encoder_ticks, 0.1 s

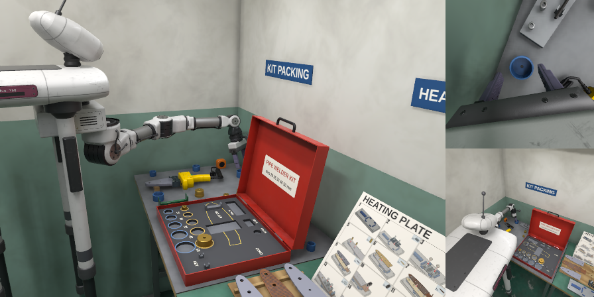R joints -38 92 94 48 74 78 54, 937 117 70, 13 -22 -97, -89 -46 -2, 73. Torso joints 585. Base. Camera -6 -1250 676, 49 82 -30, 86 -51 1
1618,3094,3122,2590,2889,2939,2667,73,585,0,0,2048

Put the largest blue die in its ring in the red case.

1620,3088,3126,2599,2893,2930,2659,73,585,0,0,2048
